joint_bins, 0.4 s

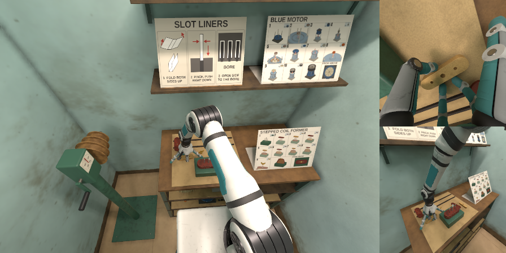R joints -17 69 83 0 28 10, 609 167 831, 0 0 -100, 99 11 0, 42, tips 0 -29 146, 112 -36 130, 17 23 146, -17 23 146, -109 -35 132. Torso joints 860. Base. Camera 22 183 1805, 67 -5 -74, -7 -100 0

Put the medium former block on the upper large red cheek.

128 129 127 128 128 128 73 128 129 128 128 128 128 128 127 128 128 128 128 128 128 127 128 128 128 128
